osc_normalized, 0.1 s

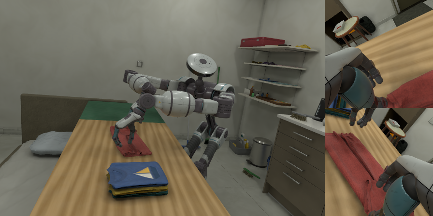R 711 -118 91, 1 0 -100, 100 4 1, 60, tips 21 18 153, 30 98 154, 6 98 155. L 989 103 83, -8 3 -100, -93 35 9, 34, tips 21 -31 153, 30 -85 154, 6 -86 154. Base. Camera 1723 971 551, -74 -64 -22, -67 74 11

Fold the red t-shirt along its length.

[0.000, 0.000, 0.000, 0.000, 0.000, 0.000, 0.00, 0.000, 0.000, 0.000, 0.000, 0.000, 0.000, 0.000, 0.000, 0.000, 0.000, 0.000, 0.000, 0.000, 0.000, 0.000, 0.42, 0.000, 0.000, 0.000, 0.000, 0.000, 0.000, 0.000, 0.000, 0.000, 0.000, 0.000, 0.000]
